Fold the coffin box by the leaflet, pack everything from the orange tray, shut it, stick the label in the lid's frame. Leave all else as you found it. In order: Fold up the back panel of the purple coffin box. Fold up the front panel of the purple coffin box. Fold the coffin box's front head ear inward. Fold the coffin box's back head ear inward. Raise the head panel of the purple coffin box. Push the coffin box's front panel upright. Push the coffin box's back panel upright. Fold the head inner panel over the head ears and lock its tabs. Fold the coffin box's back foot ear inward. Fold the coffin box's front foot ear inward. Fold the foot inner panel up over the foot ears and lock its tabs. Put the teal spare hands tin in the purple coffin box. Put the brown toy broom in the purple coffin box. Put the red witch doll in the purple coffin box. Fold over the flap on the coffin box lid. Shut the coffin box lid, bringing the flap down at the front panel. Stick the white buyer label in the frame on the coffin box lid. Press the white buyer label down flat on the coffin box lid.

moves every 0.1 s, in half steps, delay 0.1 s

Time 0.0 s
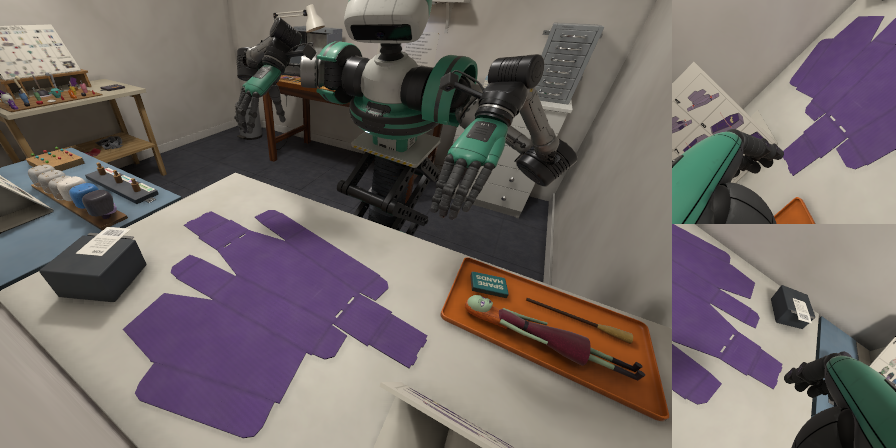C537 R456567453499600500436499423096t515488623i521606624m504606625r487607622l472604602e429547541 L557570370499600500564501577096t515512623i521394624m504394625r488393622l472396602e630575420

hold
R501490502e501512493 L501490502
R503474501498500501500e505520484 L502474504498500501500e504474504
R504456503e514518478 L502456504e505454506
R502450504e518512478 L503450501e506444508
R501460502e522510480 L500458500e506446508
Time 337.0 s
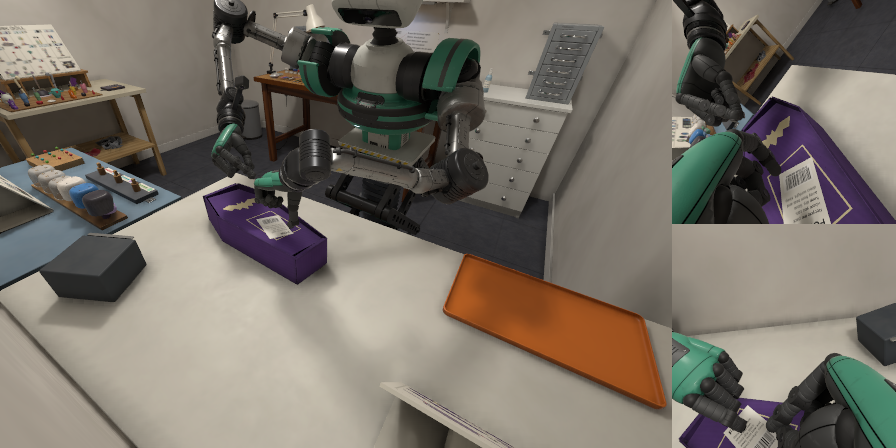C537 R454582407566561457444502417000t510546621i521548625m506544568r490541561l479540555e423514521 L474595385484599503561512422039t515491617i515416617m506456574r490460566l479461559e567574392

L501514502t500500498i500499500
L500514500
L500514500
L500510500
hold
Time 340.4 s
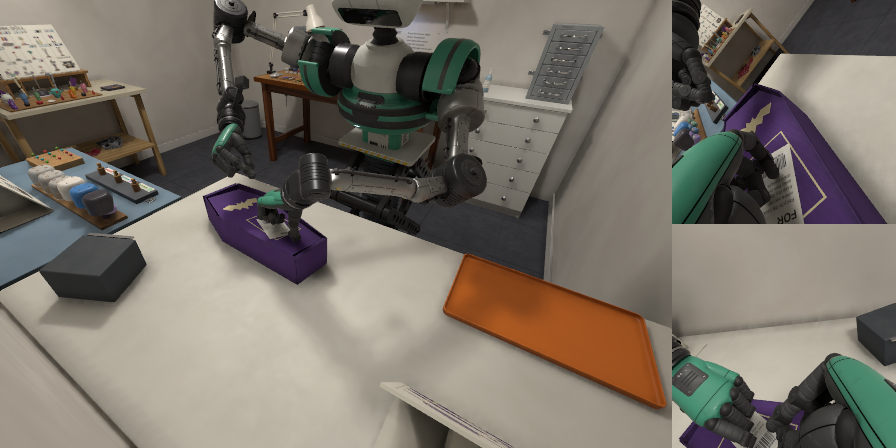C537 R454582407566561456444501417000t510546621i521548625m506544568r490541561l479540555e423514521 L474605386486599501561510422029t516484607i516423607m506456575r490460566l478461560e567577394

L496506511
L494506509501500502500
hold
L498506504
hold
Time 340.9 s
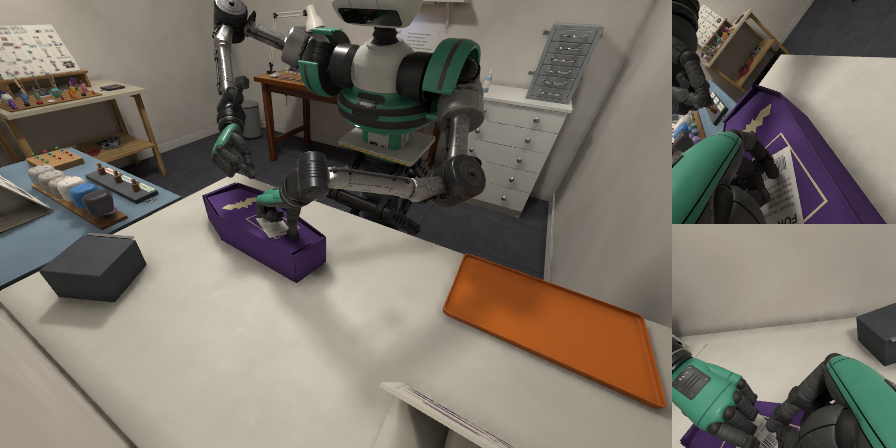C537 R454582407566561456444501417000t510546621i521548625m506544568r490541561l479540555e423514521 L473605387485599501561510422029t516484607i516423607m506456575r490460566l478461560e567578395

hold
R486504511 Lt500499500
R484504512
hold
R498500501500498500500
hold
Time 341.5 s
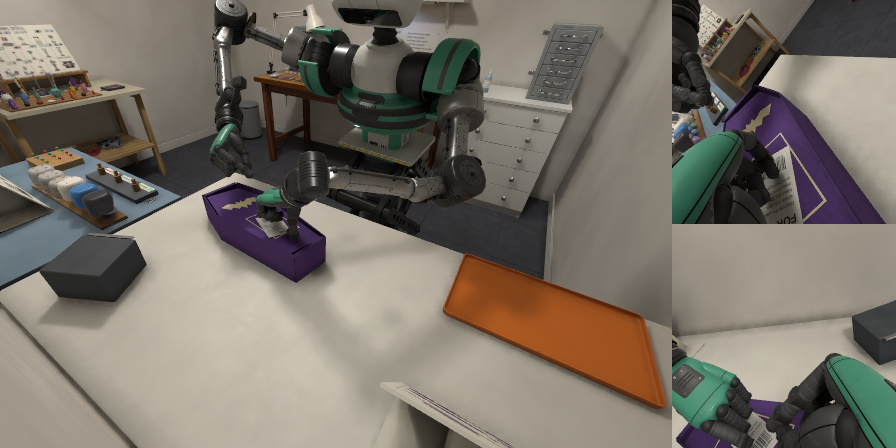C537 R452582409566561457444501417000t510546621i521548625m506544568r490541561l479540555e422515524 L473605387485599501561510422029t516483607i516423607m506456575r490460566l478461560e567578395

hold
hold
R492500506491492512500
R485500514483484520500
R480500520477480527500
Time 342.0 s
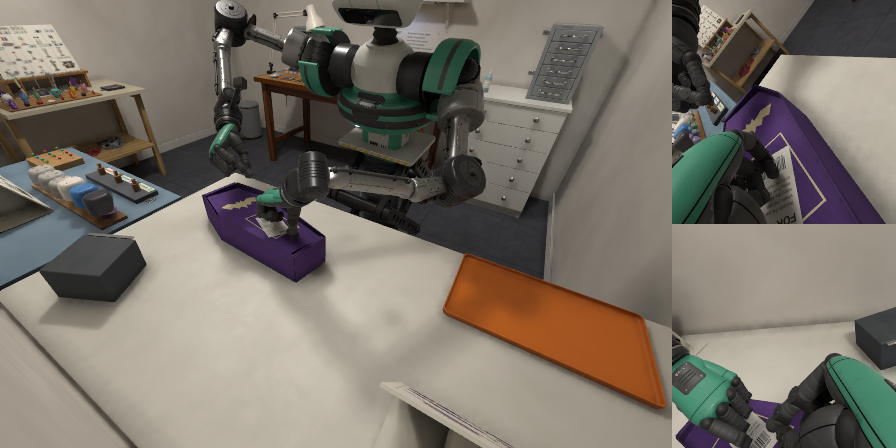C537 R451582410565563457449493414000t510546621i521548625m506544568r490541561l479540555e421520527 L473605387485599501561510422028t516483607i516423607m506456575r490460566l478461560e567578395

R480500520479478528500e489578553 Lt500501500e500504503
R480500520479478528500 Le502498496
R477502520479480528500
R477502520479480528500
R477500520479480528500
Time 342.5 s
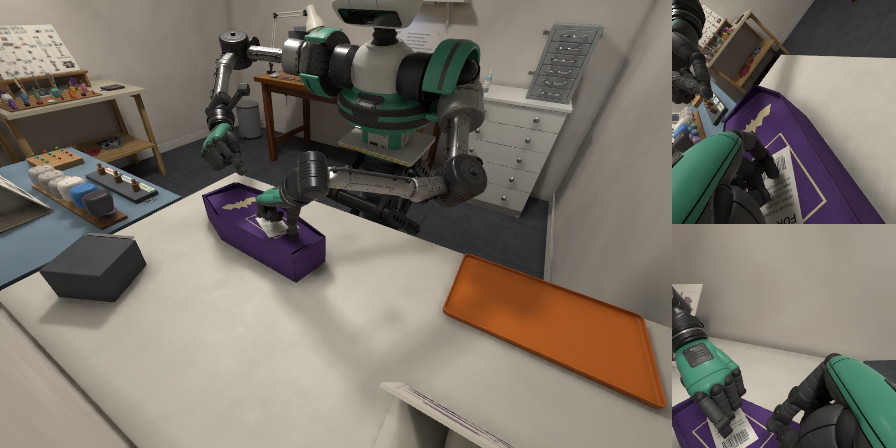C537 R445583415556570456471467410000t510546621i521548625m506544568r490541561l479540555e419539539 L473605387485599501561510422029t516484607i516423607m506456575r490460566l478461560e568577394

R478498521479478528500
R480500520477478527500
R482500519477478527500 Lt501500500
R480502517477478530500e509534518
R480500520477478530500e509532516
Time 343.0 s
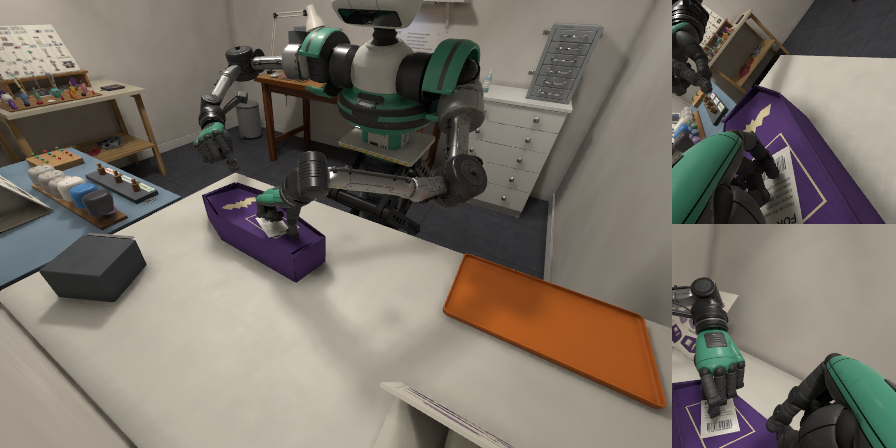C537 R439583420545574451501445417000t510546621i521548625m506544568r490541561l479540555e421548545 L473605387485599501561510422029t516484607i516423607m506456575r490460566l478461560e568577394

R478504521479480528500e508530511
R478502521479480528500e507524510
R475508523479478528500e507524510
R466516528479478528500e508526507
R459530535479480526500e510526510
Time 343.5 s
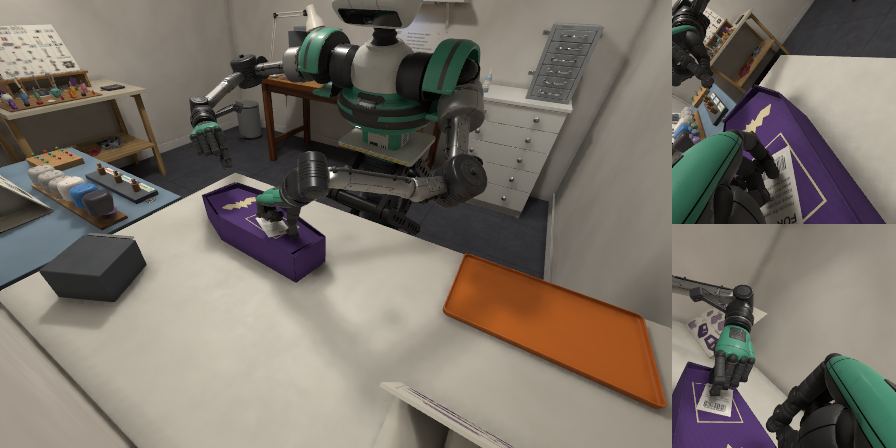C537 R432586426537575445530434431000t510546621i521548625m506544568r490541561l479540555e424555548 L473605387485599501561510422029t516483607i516423607m506456575r490460566l478461560e568577394

R449550543484486519500e511530512
R445568546491492512500e514538509
R453580537e514548502
R469582525e516552495
R492578509e519560488
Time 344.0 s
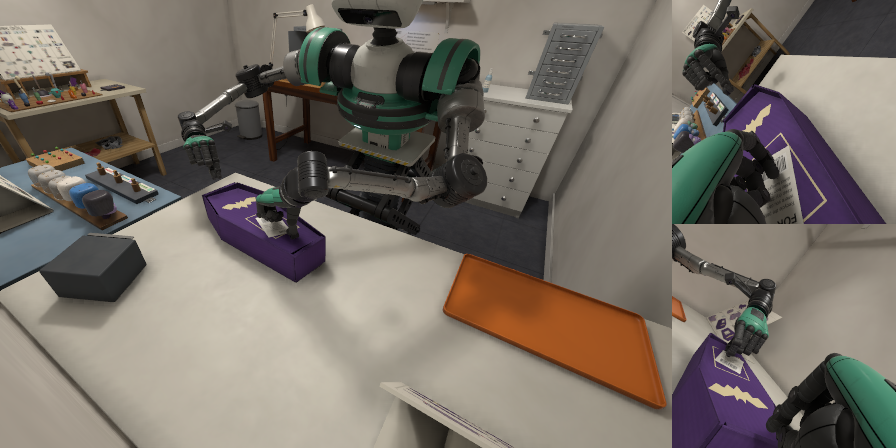C537 R422601435534574442538433437000t510546621i521548625m506544568r490541561l479540555e427565550 L473605387485599501561510422029t516484607i516423607m506456575r490460566l478461560e568577394

R505566496e519558486
R515546486e516548485
R517524482e510530487
R513508488
R506502495
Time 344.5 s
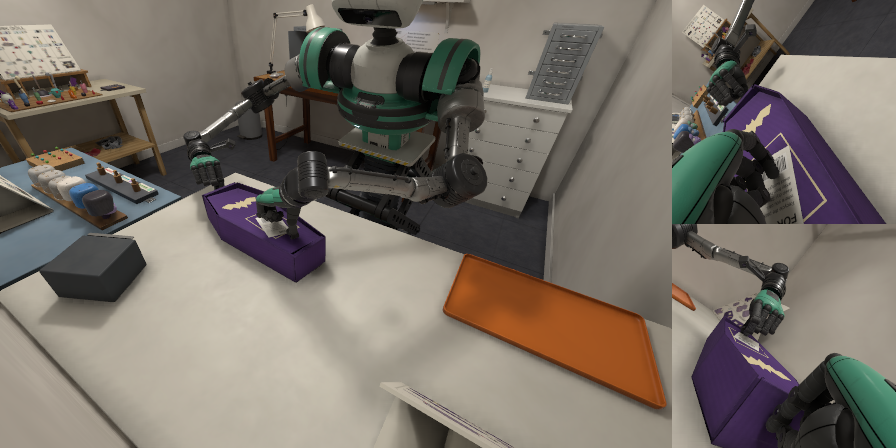C537 R424611432534574442538433436000t509545621i521546624m506544568r490541561l479540555e431574547 L473605387485599501561510422029t516484607i516423607m506456575r490460566l478461560e568577394

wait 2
L498506504
L496506505
L496506508
L494506509t500499500
Rt502499500 L493506510
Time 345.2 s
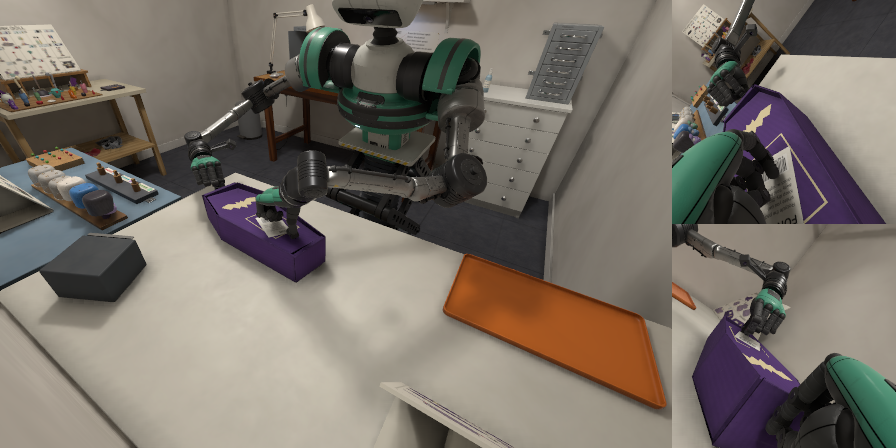C537 R424611432534574442538433436000t509545621i521545624m506544568r490541561l479540555e431574547 L472605387485599501562510422030t516485607i516423607m506456575r490460566l478461560e568577394

L493506510
Ri501505502
Lt500497499
hold
Lt499496499
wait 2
L494506509t499496498
L491508512
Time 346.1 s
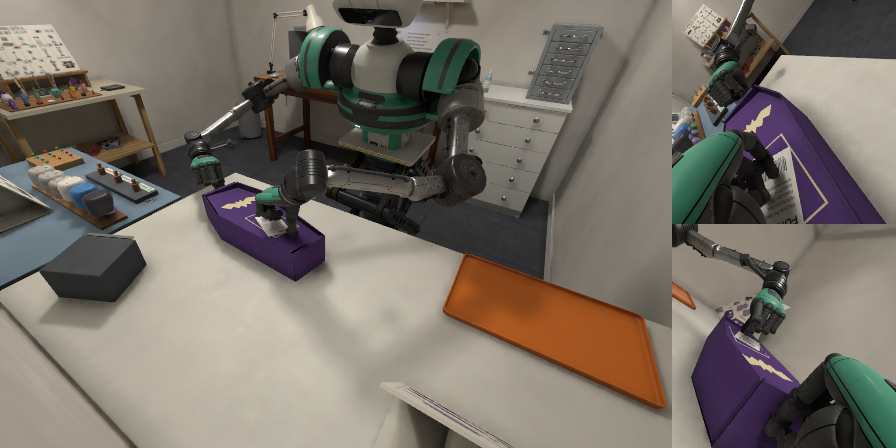C537 R424611433534574442538433436000t509544621i521543623m506544568r490541561l479540555e431574547 L472605388485599501562510422030t516485607i516423607m506456575r490460566l478461560e567577394

L491508512t499495498
Rt502500500 L491506512
Ri502508503 L491506512
hold
Rt502501500
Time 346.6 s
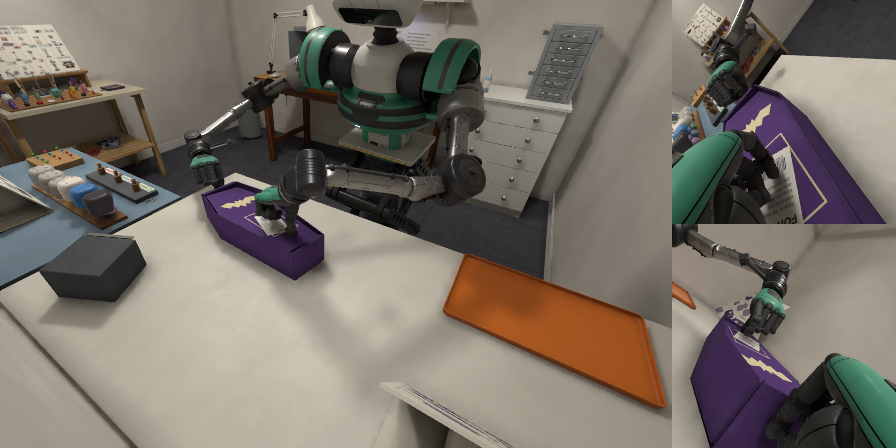C537 R424611433534574442538433436000t509542621i520541622m506544568r490541561l479540555e431574547 L472605389485599500562509422029t516484607i516423607m506456575r490460566l478461560e567577394

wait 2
R508502494 L493506510
Rt501501500e505512496 L491506512t499495498
R510504493 L490508513
R510504493
R510504493e505514496 L489508516
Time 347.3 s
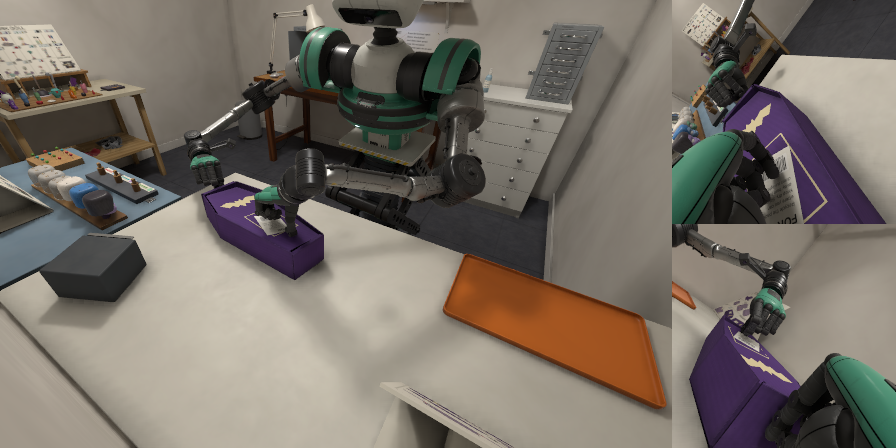C537 R424611432534574442538433436000t508542621i520539621m506544568r490541561l479540555e431575547 L472605389485599500562509422029t516484607i516423607m506456575r490460566l478461560e567577394

R510504493
R510506493t503504499i502506503 L489508516
Rt504506499i502506502
Rt505507499i501505502
hold
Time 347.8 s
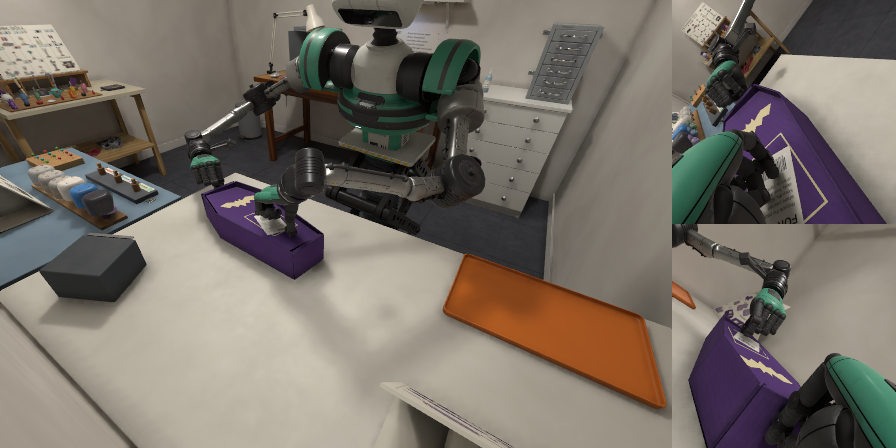C537 R424611432533575442538433436000t508541622i520536620m506544568r490541561l479540555e432576547 L471605389486599500562509422029t516484607i516423607m506456575r490460566l478461560e567578394

Rt506507500 Lt499494497
Ri500505503 L490508513504502502500
Rt507508499 L490506513508502504500
L490506513510502507500t498494497
Rt507507499i500504502 L490504513512502509500
L490504513510502507500
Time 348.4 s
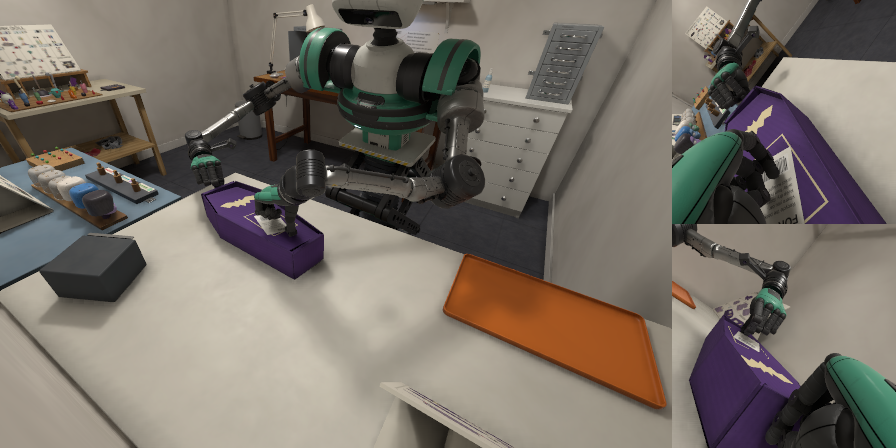C537 R424611432533575442538433436000t508543623i520537620m506544568r490541561l479540555e432576547 L471605389483599503561513422029t516484607i516423607m506456575r490460566l478461560e567578395

L490504513510504507500t498493497
L490504513510504507500
L490504513509502506500
L490504513508502504500
L490504513
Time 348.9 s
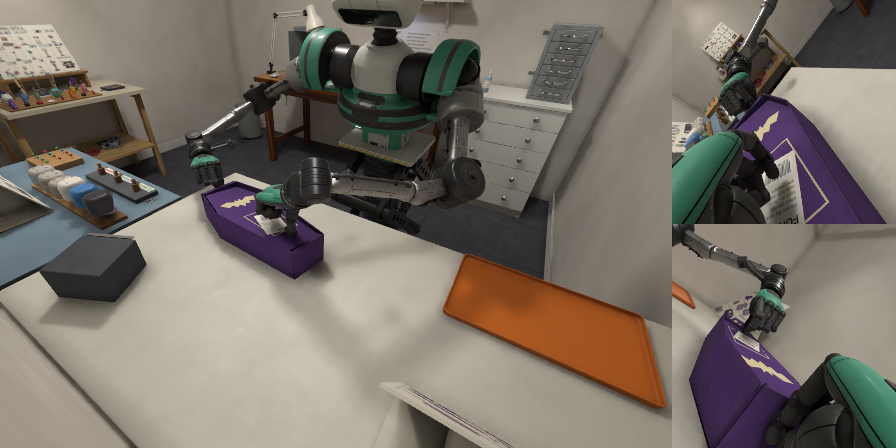C537 R424611432533574442538433436000t507543623i519537620m506544568r490541561l479540555e432576547 L471604389479597509560520423029t516484607i516423607m506456575r490460566l478461560e568579395

hold
L490502513t497493496
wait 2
L488500514
hold
L488498514t497494496
hold
L490498513
L490498513
L490498513t496494496
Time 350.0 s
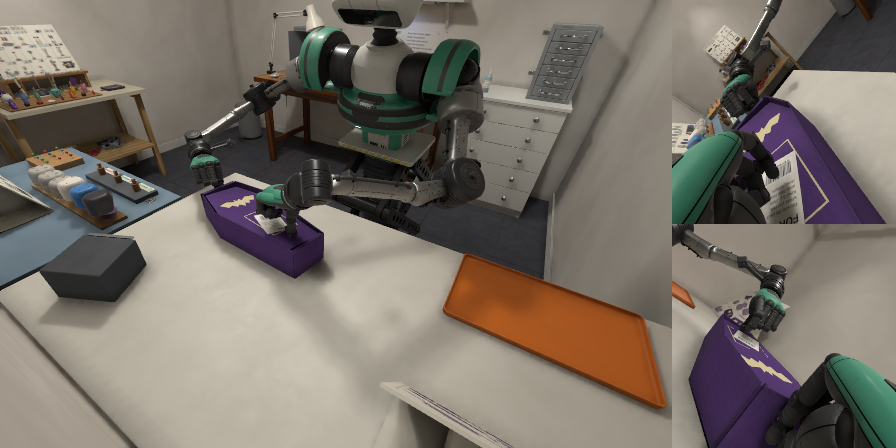C537 R424611432533575442538433436000t507543623i519537620m506544568r490541561l479540555e432576547 L471604389479597510560521423028t517483607i516423607m506456575r490460566l478461560e568580395

hold
Lt496495496
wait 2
R509504496 L488498511
R506504498 L490496510
R503504500e508514494 Lt497497497
R492500506t506498502i497510504e508514497 L502498499t502504501
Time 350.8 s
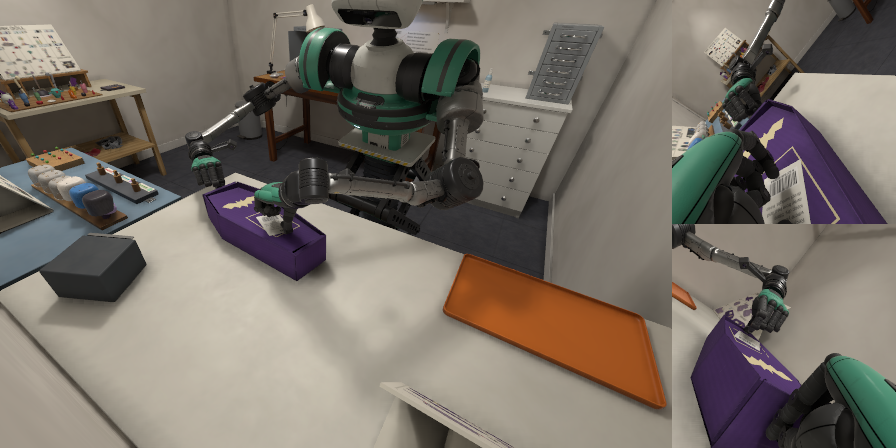C537 R424611432534574442538433436000t509546622i520541622m506544568r490541561l479540555e432577547 L470603391478597511559522423023t513478604i516423607m506456575r490460566l478461560e567579395

R492498509m500500503r500499502l500500502 L503498498t503506502
R492500509m500500504r500499504l500499503 L503498498t503505502
R490498507t508509497i501495498m500500501r500500501l500500501 L500496497
R492500506t508510497i501493498m500500497r500501498l500501498
Rt508510496i501493497m500500497r500500497l501501498 L502498499
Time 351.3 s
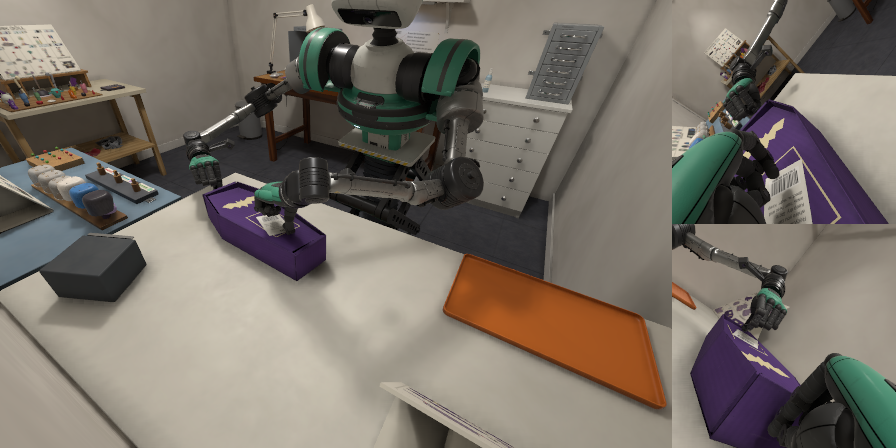C537 R422611434534574442538433436000t508547622i519544623m506544570r490541562l479540556e433578547 L470603390478597511559522423028t516483606i516423607m506456575r490460566l478461560e567579395

Rt507495502i498507502m500500497r500500497l500501498
Rm500500501r500500501l500500501
R498500501t506496502m500500503r500500503l500499502
Rt506502500i500502501
Ri501502501m500500501r500500501 L501500494497502500500
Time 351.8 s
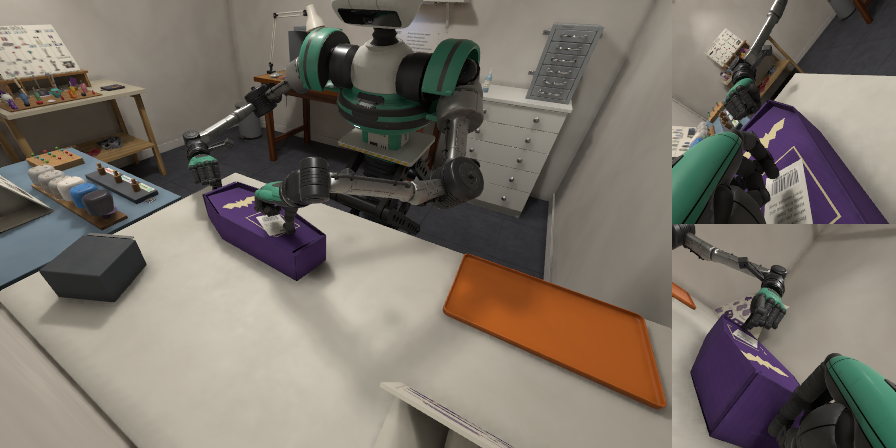C537 R422611434534574442538433436000t508546623i518545623m506544571r490541563l479539557e433578547 L471603390478597511559522422028t516483607i516423607m506456575r490460566l478461560e567579395

Rt506501500m500500499r500500499l500500499 L502500486495504496500
Rt505496501i500507502 L502502479492506493500
Rm500500501r500500501l500500501 L503504478490508493500
Rt505496501i500508503m500500503r500500502l501500502 L502508483490506493500
Rt504498501i500507502r500500503l501500503 L501512492491502494500
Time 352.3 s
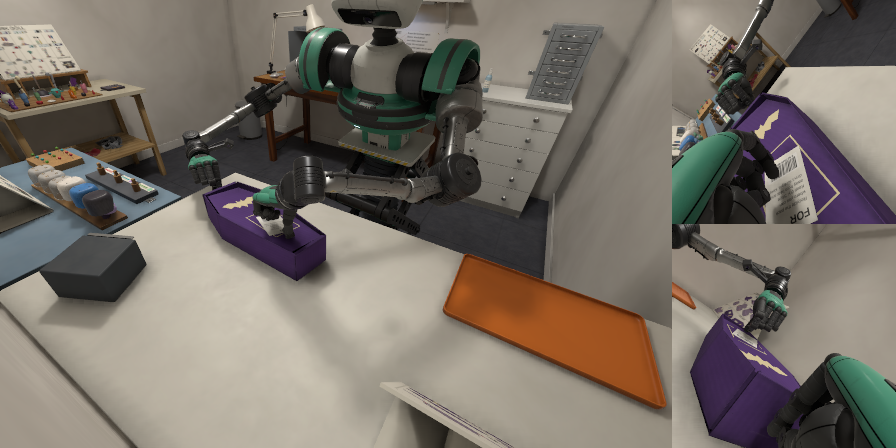C537 R422611434534574442538433436000t508544622i519545623m506544571r491541563l479539557e433578547 L471604386483598505556514419028t516483607i516423607m506456575r490460566l478461560e564576394

Rm500500502 L500512500495500496500
Ri500505502 L498506504
Rt504498501i501506502 L496506508
R500500500 L493506510t500501500
Rt504498500i501505502 L494506512
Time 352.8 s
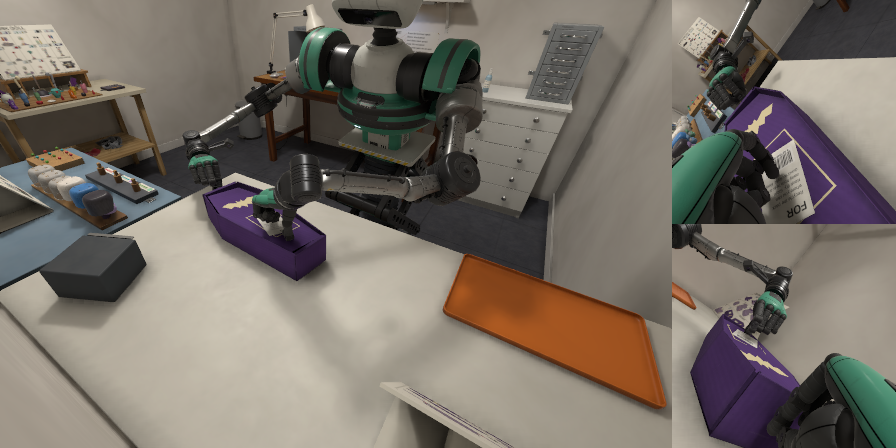C537 R422611434534574442538433436000t509545622i520546624m506544573r491541565l479539559e433578547 L471605386485599503557511418029t516483607i516423607m506456575r490460566l478461560e564576394

Rt504500500i501503501m500500498r499500498l500500498 L494506512
Rt503500500m500500497r499500497 L494506509
Rm500500497l500500497
Rm500500497r500500497
Rl500501498 L500506503
Rr500501499 Lt501500500
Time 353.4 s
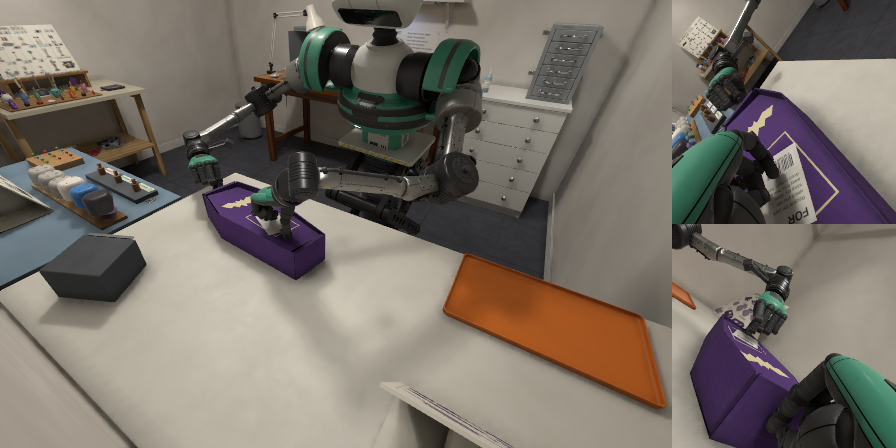C537 R422611434534574442538433436000t509545622i521547624m506544569r490541561l478540555e433578547 L470605387485599502557511418029t516484607i516423607m506456575r490460566l478461560e563576394

R500492500
R498458501
R498420501500498500500
R509402496504498502500
R527406483508496504500e476450505
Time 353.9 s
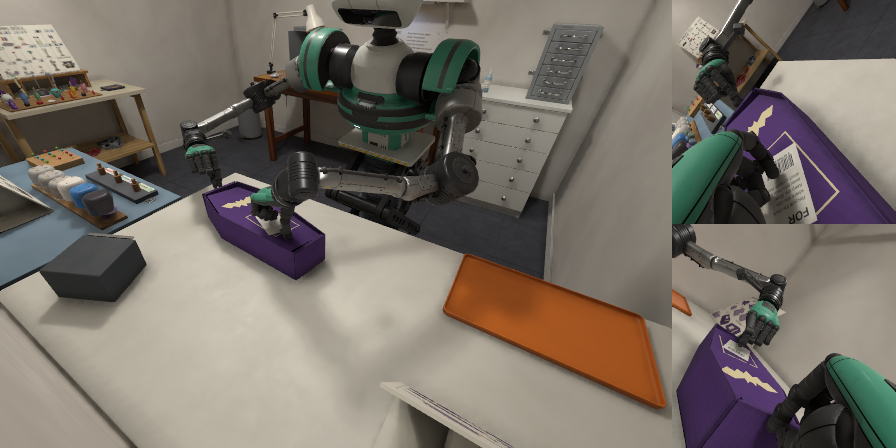C537 R423597434534576444539434435000t509545622i521547624m506544569r490541561l478540555e431573549 L470605387485599502556511418029t516484607i516423607m506456575r490460566l478461560e563576394

R554428465510494507500e477462490
R573454453514492509500t502499500r500500499 Lt501499500
R581478448513494508500
R573494448510496507500
R566508451505496504500
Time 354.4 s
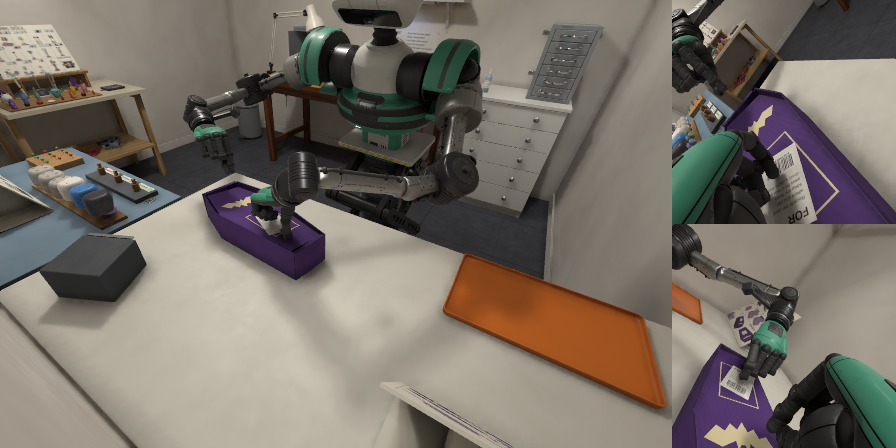C537 R439589424531583453546444431000t509545621i521547624m506544569r490541560l478540555e426569543 L470605387485599502556511418029t516483607i516423607m506456575r490460566l478461560e563576394

R558518457504498502500
R552526459
R549530461i501502501e503518468
R549530461e503520468
R545528464e505520466
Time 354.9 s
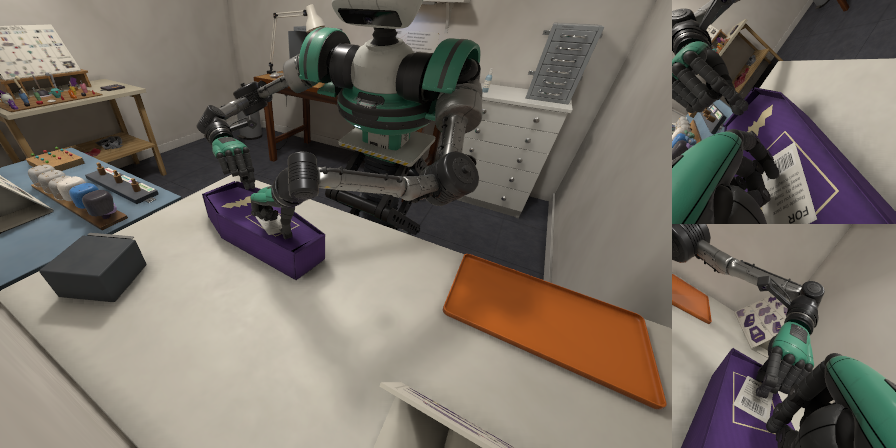C537 R453596413531584455547446431000t510545621i521548625m506544569r490541560l478540555e426574533 L470605387485599502556511418029t516483607i516423607m506456575r490460566l478461560e563576395

R536530471e508522474
R521528482e508516484
R511528492e507512492
R505526496i499500500
R502522499t502500501
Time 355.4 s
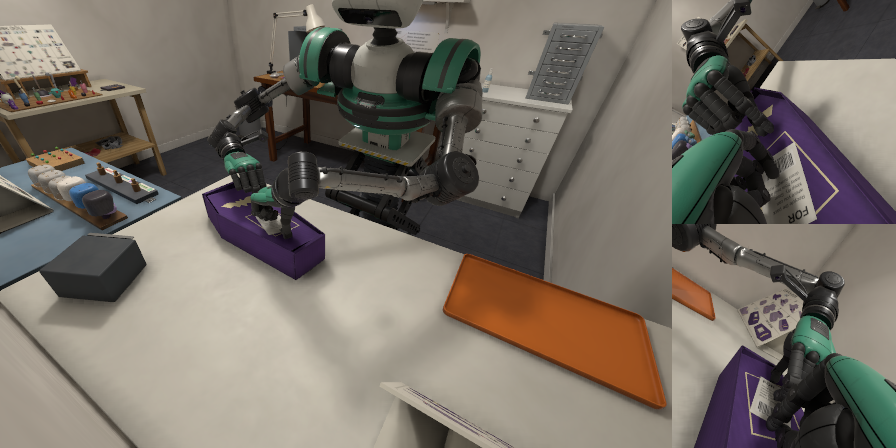C537 R458602409531584455547445431000t510545621i521548625m506544569r490541560l478540555e428578529 L470605387485599502556511418028t516483607i516423607m506456575r490460566l478461560e563576395

R502520499
R502514499
Rt502501500i500497499r500500501
Rt503505498i502491496m500500499r500500499l501500499
Rt503507497i502488495m500500497r500501498l500500498
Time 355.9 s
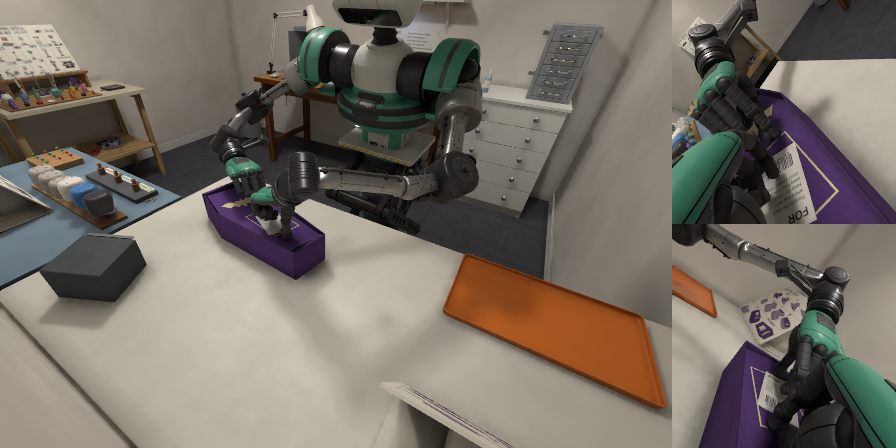C537 R458604409531584455547445431000t511549620i523545624m506544568r490541560l479541555e429579529 L470605387485599502556511418029t516483607i516423607m506456575r490460566l478461560e563576395

Ri501491496l500501498 Lt501500499
Rt502499501i497498499m500500497r500501498l500501498 L498506504504500502500
R500508500t502497502i497499499m500501499l501500500 L498504507508500504500
R500508497i496499499m500500501r500500501 L496502508512502506500
Ri497497499m500500502l501499502 L496502508514502509500
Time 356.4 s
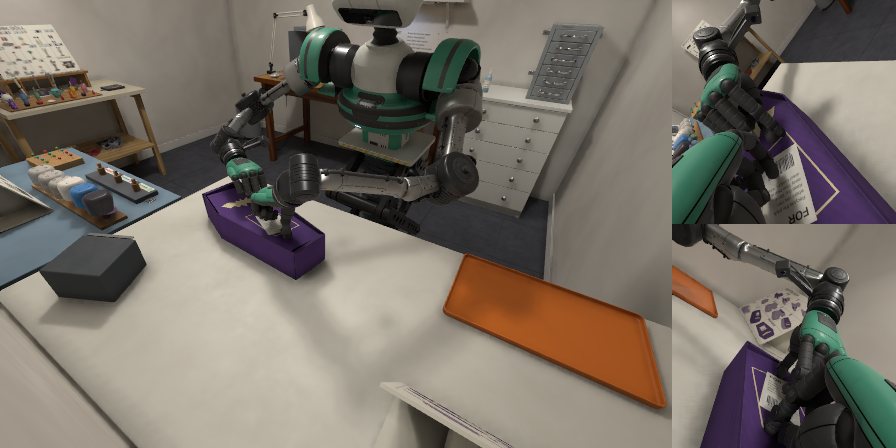C537 R459604409531584455547445431000t511549621i521544623m506544566r490542559l479541553e429579529 L470604388482598507556516418029t516484607i516423607m506456575r490460566l478461560e563577395

Rt503500501m500500502r500499502 L494502509514502509500
Ri499497499 L496502508513502508500
Rt505500501m500500501 L496500508512502506500
Rt505500501i499496498 L498500507511502504500
Ri498495498 L499500506512502506500
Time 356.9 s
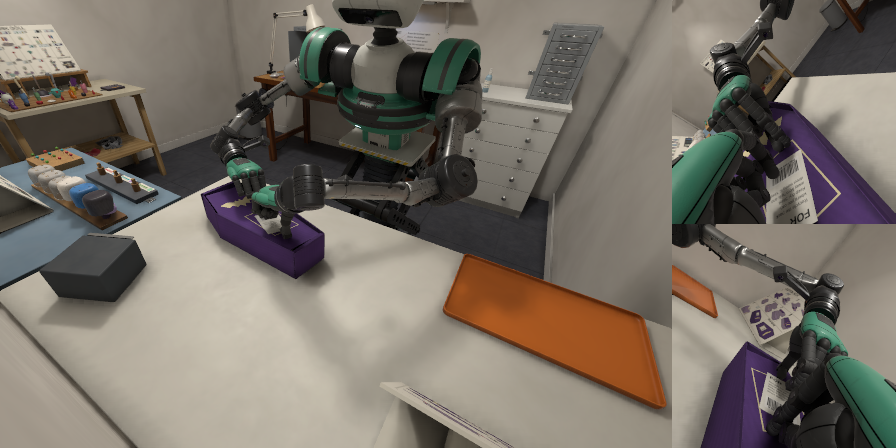C537 R458604409531584455547445431000t510550621i520545623m506544568r490541560l479540555e429579529 L469603388476596516553526420030t516485607i516423607m506456575r490460566l478461560e563578396

L499498506513502508500t501498499
L498496504516502511500
L500494503520502513500
L500492503522502516500
L500492500525502517500t501497499
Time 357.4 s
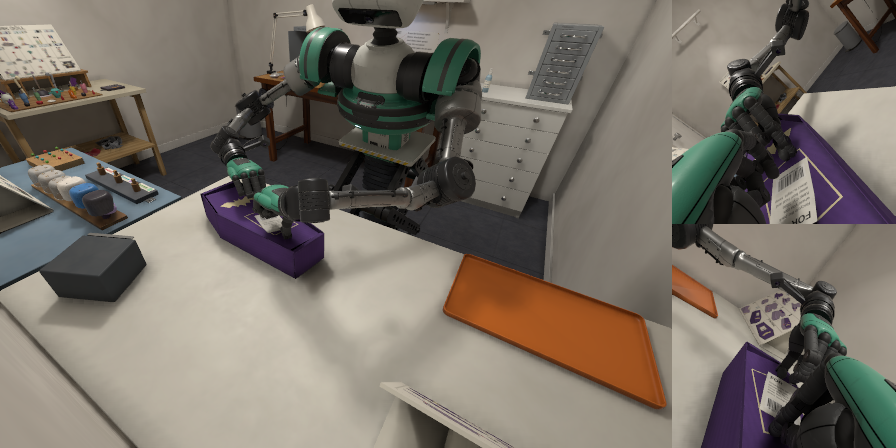C537 R459604409531584455547445431000t508550621i518545624m506544568r490541560l479540555e429579529 L470601389467590529549542424029t516484607i516423607m506456575r490460566l478461560e563580397

L500492500526504518500
L500494500528504517500
L500496500522504513500t500498499
L498500501513502508500
hold
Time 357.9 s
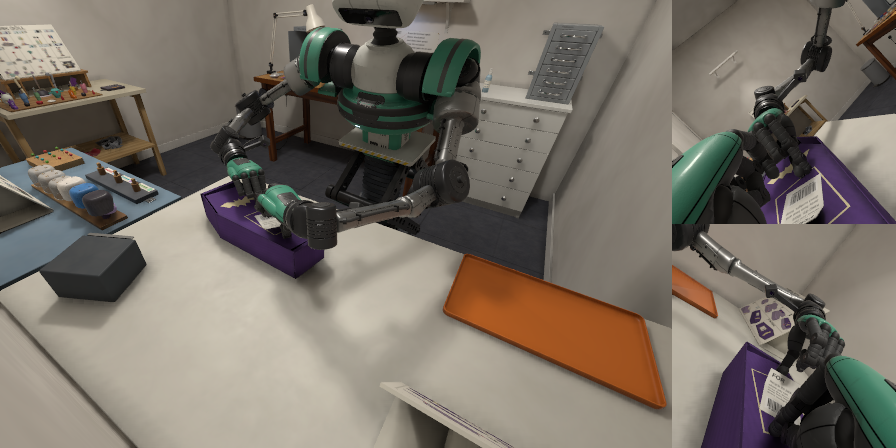C537 R459604409531583455547445431000t508550621i518545624m506544568r490541560l479540555e429579529 L470599388459581543542558430028t517483607i516423607m506456575r490460566l478461560e562582399

hold
R491492504 Lt499500499
R481478512
R465474526t507494503i499506502m500500501
R457484537m500500503r500500503l500499502
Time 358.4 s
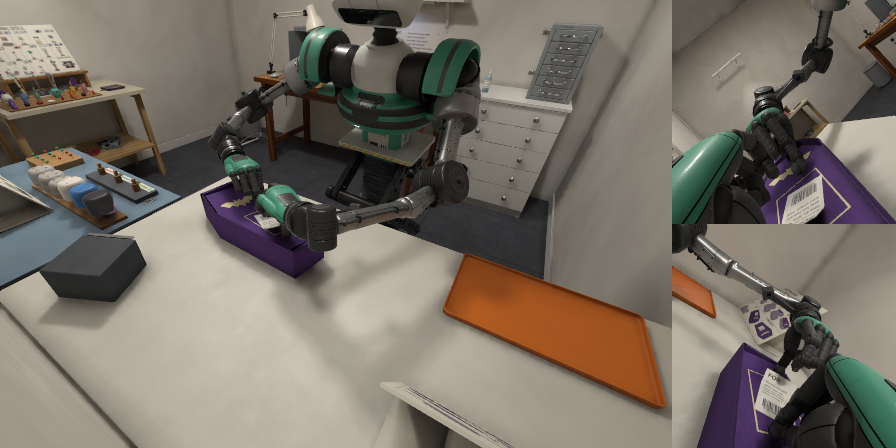C537 R454601412531584455547445431000t507547622i518546624m506544568r490541560l479540555e428577531 L470599389459581543542558430027t516482606i516423607m506456575r490460566l478461560e562582399

R459502535m500500504r500499504l500499503 L500506503
R471514524m500500504r500499504l500499504 Lt499501500
R484524512t507497502i499503501m500500503
R495524504r500500502 Lt500502500
R500518500
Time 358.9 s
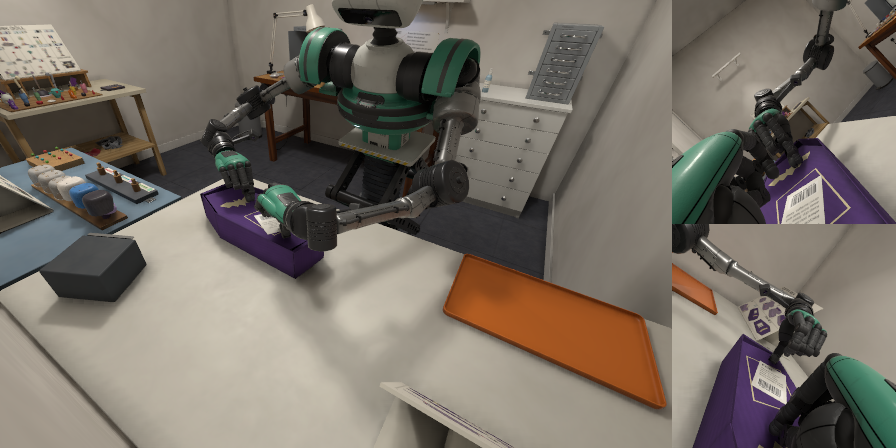C537 R449604417531584455547445431000t507548622i517547624m506544573r490540565l479539559e429577536 L470599389459581543542558430028t516483606i516423607m506456575r490460566l478461560e562582399

R502510499t507495502i500504501m500500501
Lt500502500
Rt507493503i500504501
hold
Rt507495503i499503501 L498506497495500496500
L497506492484500489500
Rt507494503i499504501 L497506492477498482500
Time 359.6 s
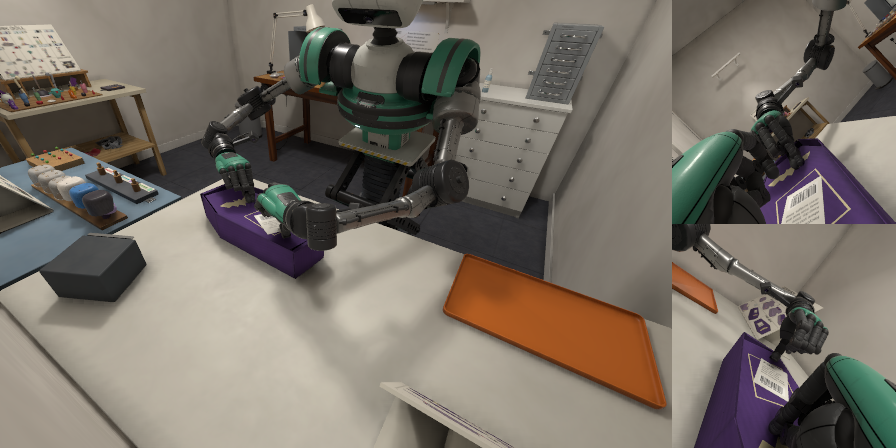C537 R449604417531584454547445431000t508549621i518547624m506544574r490540566l479539559e429577536 L469599388462584539544553428028t516483607i516423608m506456575r490460566l478461560e562581398

Rl500500501 L500508493472498479500e510478483
L499512496469496478500
L499516498467496479500t500499500
L497516500470496480500
L498516501471496481500
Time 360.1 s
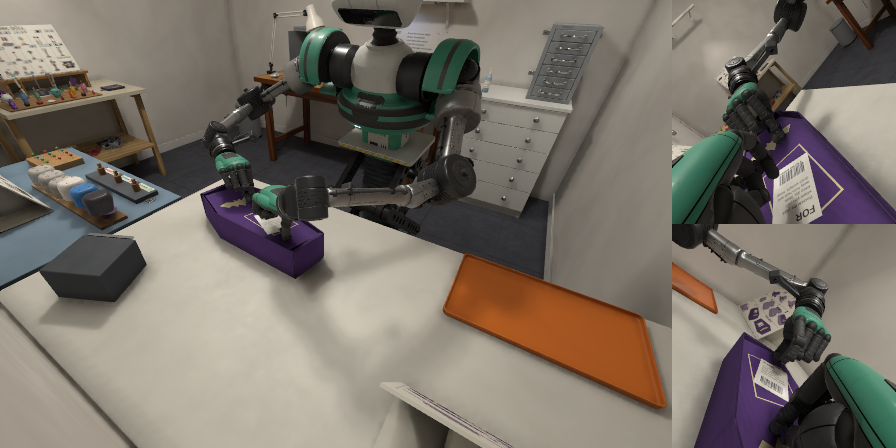C537 R449604417531584454547445431000t508549621i518547624m506544574r490540566l479539560e429577536 L470603387478596514553524419029t516483607i516423607m506456575r490460566l478461560e563577395

L498514501478498484500
L497512502487498490500
L495508504495500496500
L493506508
L493506510
